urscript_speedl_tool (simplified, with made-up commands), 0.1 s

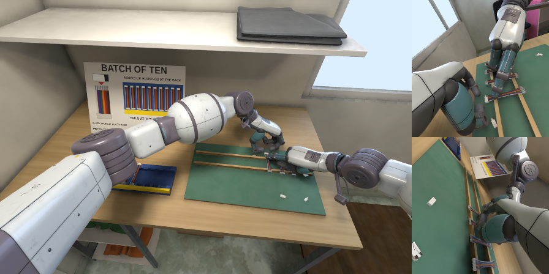R 317 613 455, 1 89 46, -83 -25 49, 0, tips 44 96 117, 38 137 149, 8 49 80. L 245 618 527, 7 98 -17, -99 5 -13, 9, tips 24 -37 133, 26 -78 135, 9 -54 91. Base. Head 0 46. Camera 631, 0 71 70, 100 0 0

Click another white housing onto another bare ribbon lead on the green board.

right: speedl(in_tool([0.000, 0.000, 0.000, 0.00, 0.00, 0.00]), a=5)
right: rq_move(255)
right: set_thumb([0.000, 0.000, 0.000])
right: set_index([0.000, 0.000, 0.000])
right: set_middle([0.000, 0.000, 0.000])
left: speedl(in_tool([0.027, 0.003, 0.007, -0.15, 0.41, 0.43]), a=5)
left: rq_move(234)
left: set_thumb([0.000, 0.000, 0.000])
left: set_index([0.000, 0.000, 0.000])
left: set_middle([0.000, 0.000, 0.000])
set_base([0.000, 0.000, 0.00])
set_head([0.00, 0.00])
